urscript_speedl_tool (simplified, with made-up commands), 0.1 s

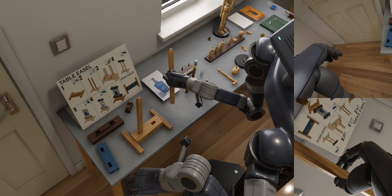R 121 1007 906, -16 30 94, -98 2 -18, 18, tips 15 29 124, 25 62 125, 7 63 125, -10 42 56, -22 42 51. L 5 840 289, 0 100 0, 98 0 -21, 96, tips 15 12 123, 21 -106 124, 4 -106 125, -13 -107 122, -28 -104 102. Base. Camera 1268, 0 80 60, 100 0 0

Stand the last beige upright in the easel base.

right: speedl(in_tool([0.025, 0.128, -0.147, -0.58, -0.39, -0.03]), a=5)
right: rq_move(246)
right: set_thumb([0.000, 0.000, 0.000])
right: set_index([0.000, 0.000, 0.000])
right: set_middle([0.000, 0.000, 0.000])
right: set_ring([0.000, 0.000, 0.000])
right: set_little([0.000, 0.000, 0.000])
left: speedl(in_tool([0.000, 0.000, 0.000, 0.00, 0.00, 0.00]), a=5)
left: rq_move(0)
left: set_thumb([0.000, 0.000, 0.000])
left: set_index([0.000, 0.000, 0.000])
left: set_middle([0.000, 0.000, 0.000])
left: set_ring([0.000, 0.000, 0.000])
left: set_little([0.000, 0.000, 0.000])
set_base([0.000, 0.000, 0.00])
